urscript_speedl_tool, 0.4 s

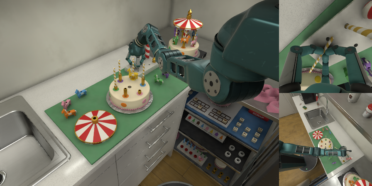R -3 612 930, 0 100 0, 94 0 -35, 5, tips 0 -15 137, 7 4 137, -8 4 137. Base. Camera 654, 2 66 75, 100 -2 0

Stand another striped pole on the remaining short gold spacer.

speedl(in_tool([-0.005, 0.001, -0.099, -0.04, 0.11, 0.00]), a=5)
rq_move(255)
set_thumb([0.000, 0.000, 0.000])
set_index([0.000, 0.000, 0.000])
set_middle([0.000, 0.000, 0.000])
set_base([0.000, 0.000, 0.000])
